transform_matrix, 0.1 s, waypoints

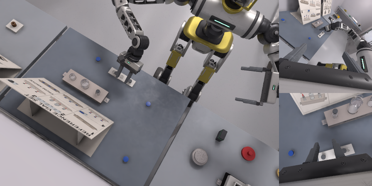R 479 -306 85, 55 -10 -83, -18 -98 0, 39. L 392 151 340, 8 -89 -45, -89 -26 36, 110. Base. Camera 920 -131 1088, -38 -6 -92, -43 89 12
right matrix: 0.818 -0.181 0.546 0.479 -0.150 -0.984 -0.100 -0.306 0.555 0.000 -0.832 0.085; gripper: 0.039
left matrix: 0.442 -0.893 0.080 0.392 -0.371 -0.264 -0.890 0.151 0.817 0.364 -0.448 0.340; gripper: 0.110
base: 0.000 0.000 0.000

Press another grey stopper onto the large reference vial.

right matrix: 0.824 -0.136 0.550 0.439 -0.114 -0.991 -0.075 -0.274 0.555 -0.001 -0.832 0.057
left matrix: 0.442 -0.893 0.081 0.392 -0.371 -0.264 -0.890 0.151 0.816 0.364 -0.448 0.340
